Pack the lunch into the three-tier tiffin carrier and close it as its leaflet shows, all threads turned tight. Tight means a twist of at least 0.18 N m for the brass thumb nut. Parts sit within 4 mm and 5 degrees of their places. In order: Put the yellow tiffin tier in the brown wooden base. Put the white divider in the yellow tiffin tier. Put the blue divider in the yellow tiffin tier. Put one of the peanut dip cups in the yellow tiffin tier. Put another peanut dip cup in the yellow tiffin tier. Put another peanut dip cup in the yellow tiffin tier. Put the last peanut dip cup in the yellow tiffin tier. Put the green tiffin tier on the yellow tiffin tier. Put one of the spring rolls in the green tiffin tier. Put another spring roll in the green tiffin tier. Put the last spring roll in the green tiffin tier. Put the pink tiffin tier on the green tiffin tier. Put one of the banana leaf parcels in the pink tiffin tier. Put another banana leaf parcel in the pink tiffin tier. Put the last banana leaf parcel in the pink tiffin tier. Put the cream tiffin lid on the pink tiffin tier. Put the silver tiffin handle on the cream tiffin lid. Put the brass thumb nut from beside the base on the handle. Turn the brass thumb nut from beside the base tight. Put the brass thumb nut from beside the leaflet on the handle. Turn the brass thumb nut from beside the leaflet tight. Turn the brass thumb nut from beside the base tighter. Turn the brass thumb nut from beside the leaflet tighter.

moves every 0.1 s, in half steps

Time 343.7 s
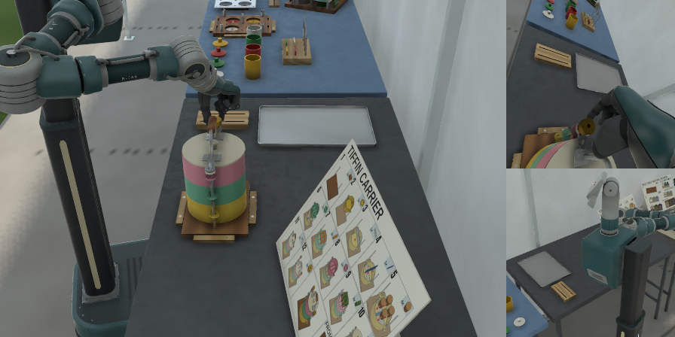C535 R477662539500600501552499585017t515524625i515569626m506544573r491540565l479540559e394608482

Rt492499500i508502500
Rt486504500i514497500
Rt484507500i515493500
Rt490509500i510492500
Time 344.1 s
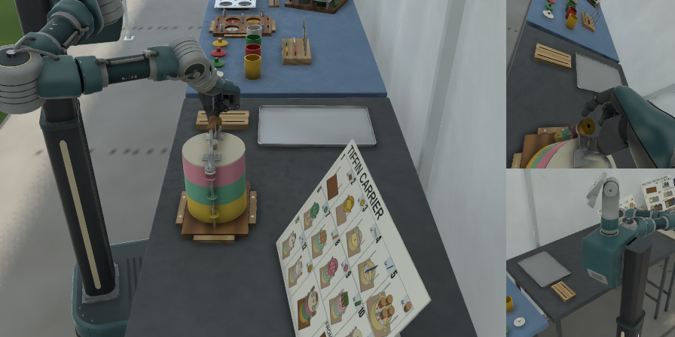C535 R477662539501600501552499585013t499527625i531566626m506544573r491540565l479540559e394608482

Rt499510499i502490499
Rt507513499i494488498
Rt510513498i492487496
Rt510506500i494492498
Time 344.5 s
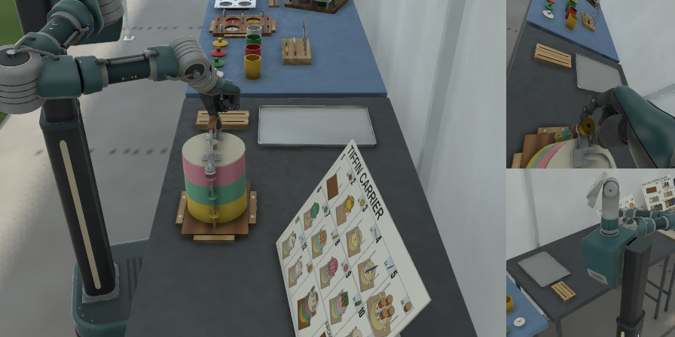C535 R477662539500600501552499585000t501536624i529559625m506544573r491540565l479540559e394608482

Rt510505499
Rt511505499i495493497
Rt511506498i494493496
Rt511507498i493493496
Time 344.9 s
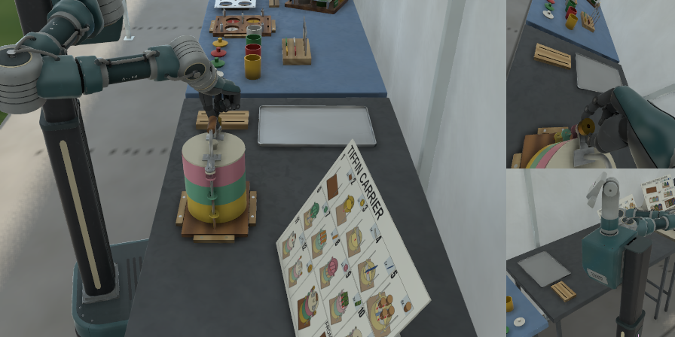C535 R477662539500600501552499586006t505532624i525561625m506544573r491540565l479540559e394608482

Rt512508497i493492496
Rt512509497i494491497
Ri495490497
Rt509512496
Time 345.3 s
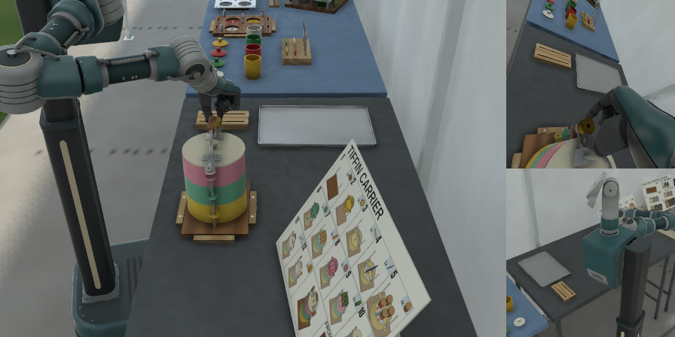C535 R477662539501600501552499586011t513528625i517564625m506544573r491540565l479540559e394608482

Rt503498500i497503500
Rt501495500i498506500
Rt500495500i500506500
Rt495497500i505504500
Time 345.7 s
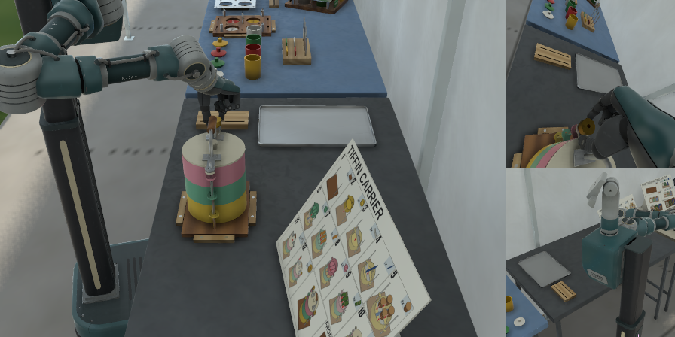C535 R477662539501600501552499585018t514524624i516570625m506544573r491540565l479540559e394608482

Rt488501500i511499500
Rt484506500i515494500
Rt486508500i513492500
Rt495509500i505491500
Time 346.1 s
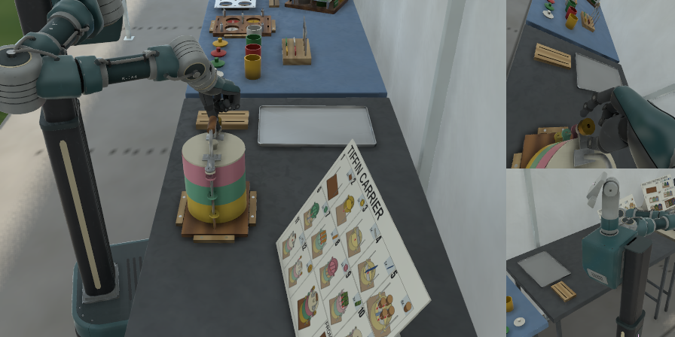C535 R477662539501600501552499585010t497529625i532564626m506544573r491540565l479540559e394608482

Rt504512499i497489498
Rt510513499i492487497
Rt511508499i494491497
Rt510506499
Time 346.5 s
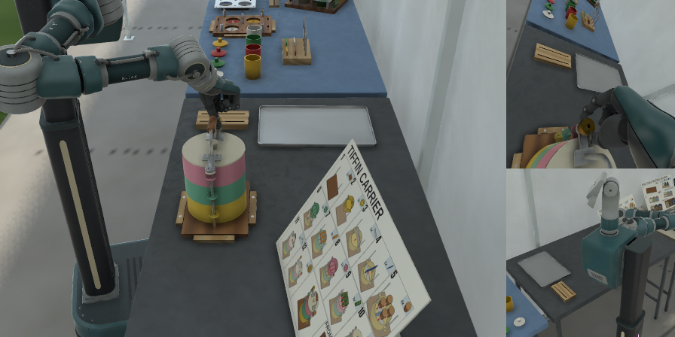C535 R477662539501600501552499585001t501535624i528559625m506544573r491540565l479540559e394608482

Rt510505499i495493497
Rt511506499i494493497
Rt512507498i493493497
Rt512508497i493492496
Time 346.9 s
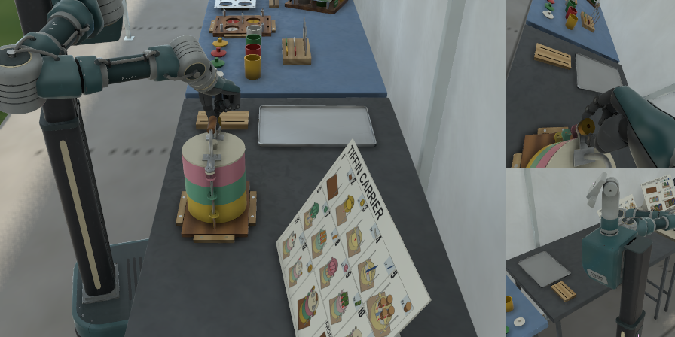C535 R477662539500600501552499586007t505531625i524562626m506544573r491540565l479540559e394608482

Rt512509497i493491497
Rt512510497
Ri496490497
Rt505499500i497502500
